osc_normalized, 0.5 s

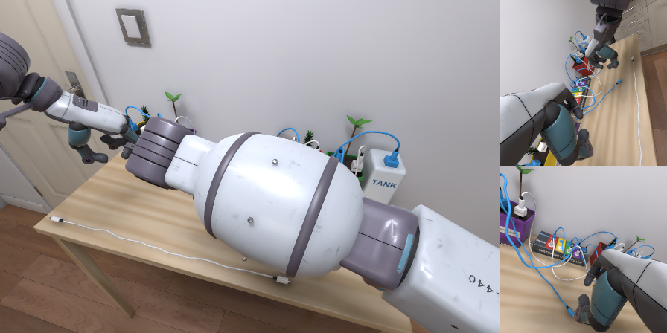R 699 -132 156, 1 0 -100, 94 -35 1, 10, tips 24 37 133, 26 80 135, 9 54 93. L 695 120 228, 8 11 -99, -63 78 4, 13, tips 24 -35 133, 26 -82 135, 9 -54 92. Base. Camera 357 -289 578, 74 18 -65, 25 -97 2

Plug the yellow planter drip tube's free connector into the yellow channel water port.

[-0.050, -0.196, -0.621, 0.009, 0.014, -0.190, 0.83, 0.000, 0.000, 0.000, 0.000, 0.000, 0.000, 0.000, 0.000, 0.000, 0.019, -0.260, 0.061, 0.040, 0.040, -0.061, 0.79, 0.000, 0.000, 0.000, 0.000, 0.000, 0.000, 0.000, 0.000, 0.000, 0.000, 0.000, 0.000]
